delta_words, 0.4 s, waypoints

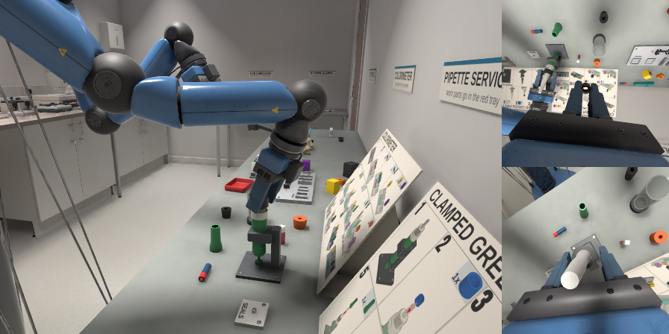R 23 254 634, -33 92 21, 54 0 84, 52. L -82 99 861, 47 85 -24, 46 0 89, 16. Base. Camera 414, 0 28 96, 100 0 0

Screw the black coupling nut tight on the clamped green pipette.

R away 5 tipnear 1 ccw 54 L right 0 close 16 B500500500
